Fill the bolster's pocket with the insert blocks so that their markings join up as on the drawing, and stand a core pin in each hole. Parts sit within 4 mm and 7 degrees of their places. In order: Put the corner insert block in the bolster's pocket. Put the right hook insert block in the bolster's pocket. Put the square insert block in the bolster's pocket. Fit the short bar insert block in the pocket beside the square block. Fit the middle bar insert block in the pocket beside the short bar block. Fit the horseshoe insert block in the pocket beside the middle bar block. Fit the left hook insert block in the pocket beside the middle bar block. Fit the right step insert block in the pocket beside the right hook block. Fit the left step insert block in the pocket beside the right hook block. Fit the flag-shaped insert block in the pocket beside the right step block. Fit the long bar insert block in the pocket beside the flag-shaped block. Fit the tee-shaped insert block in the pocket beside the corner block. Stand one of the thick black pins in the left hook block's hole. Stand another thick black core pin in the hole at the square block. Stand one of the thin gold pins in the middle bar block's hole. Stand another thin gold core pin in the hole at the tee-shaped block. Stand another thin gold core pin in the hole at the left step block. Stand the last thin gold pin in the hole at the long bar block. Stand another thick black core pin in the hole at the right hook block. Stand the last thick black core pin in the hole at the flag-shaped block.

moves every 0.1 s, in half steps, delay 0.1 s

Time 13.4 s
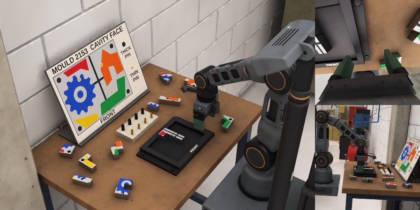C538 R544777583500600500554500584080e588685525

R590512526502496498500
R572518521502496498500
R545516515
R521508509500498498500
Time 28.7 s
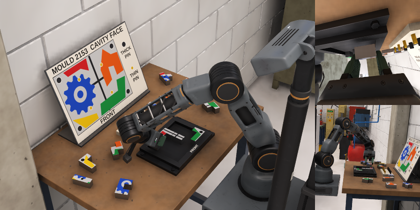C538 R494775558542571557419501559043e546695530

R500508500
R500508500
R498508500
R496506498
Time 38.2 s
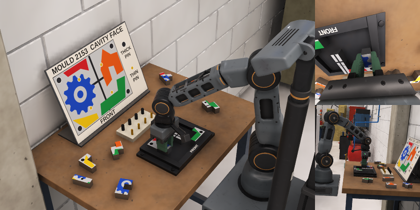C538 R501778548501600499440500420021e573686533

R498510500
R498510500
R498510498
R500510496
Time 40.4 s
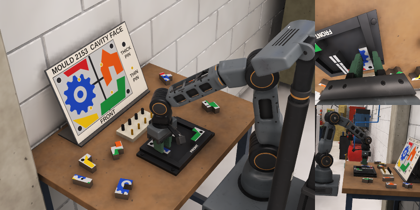C538 R496776546501600500425500434035e569686533

R422500465500594500500
R413500460500600500500
R411500460500600500500
R411502460500600500500
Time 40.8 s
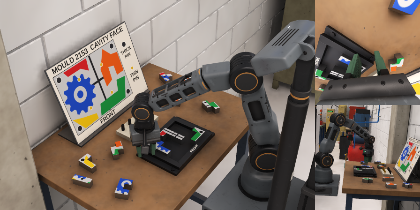C538 R480776538501600500400501496036e554691532

R413500460500600502500
R413500460500600502500
R413500462500600502500
R411500462498600500500
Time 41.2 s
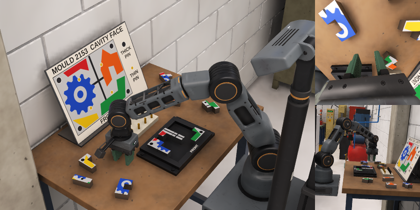C538 R461776530501600500422501563036e539699530

R413500462498598502500
R413502462500598502500
R415506462500598500500
R426518467500594500500
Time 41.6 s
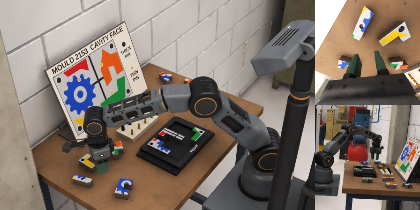C538 R443776522501600500483500598036e524713526

R442526474500580502500
R463520484500556502500
R479510491498530502500
R492502499498512502500
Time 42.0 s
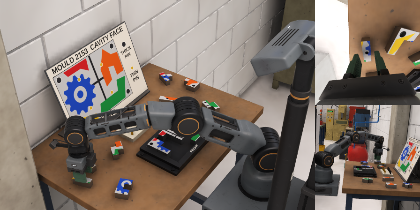C538 R432780517501600500532499595036e516724524

R498500500500504500500
hold
hold
hold
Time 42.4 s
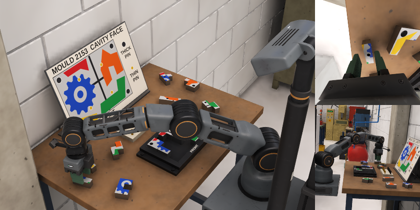C538 R432781517501600500535500594036e516725524

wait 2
R500506502
R498512506
R498514506500500502500
R498514504
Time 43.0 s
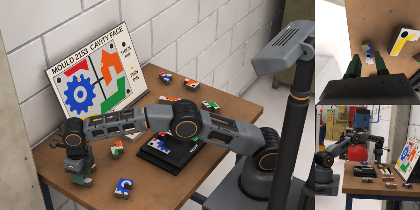C538 R432782517501600500535500594036e516725525

R500514502
R500516500500500500492
R500510500
R500506500
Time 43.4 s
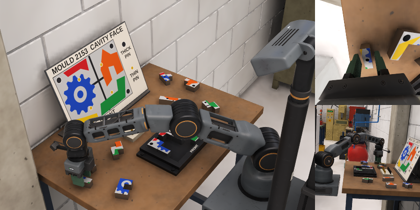C538 R431785518500600500535500594036e516725525

hold
hold
R500500500500500500482
hold
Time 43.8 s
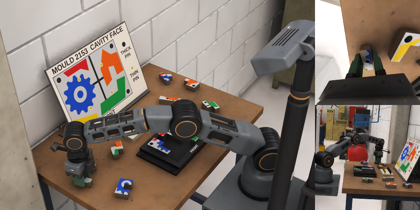C538 R431786518500600500535500594028e516725525

hold
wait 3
R500492500
R500484500
R502464500
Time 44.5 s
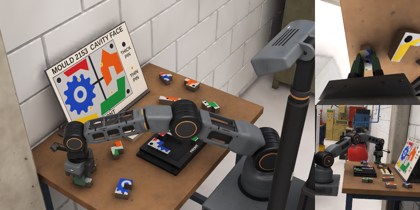C538 R431785518500600500535500594021e516725525

R506448502500498500500
R519446509500490500500
R535460518500478500500
R564476528500466500500
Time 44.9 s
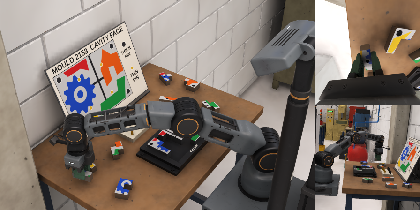C538 R434776519500600500530500595021e520718526

R587490536500460500500
R603496543500456498500
R611496547500452498500
R613498549500452498500
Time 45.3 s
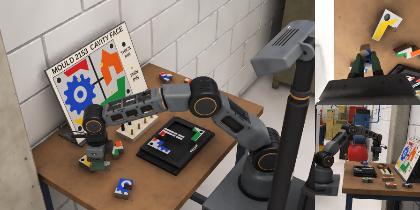C538 R452774527500600500501500600021e537701530

R615498548500452500500
R615498548500452500500
R613498549502452498500
R613498549502452498500
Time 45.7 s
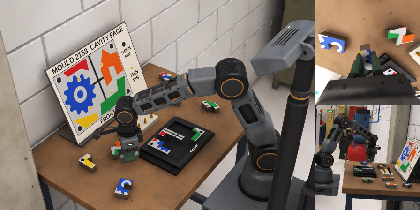C538 R476774537499600499466501594021e557690532

R611498549500452498500
R613498547500452498500
R607498545502452500500
R591498540502456500500
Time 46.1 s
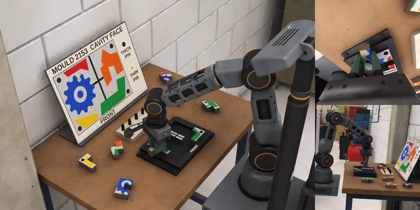C538 R500774546500600499436501577021e577685532

R572498533500462498500
R544498521500476498500
R523498511500486498500
hold
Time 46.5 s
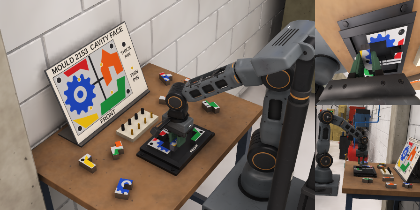C538 R513774552500600498420501560021e585685530

hold
hold
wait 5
R500500498500498500500
R498504498
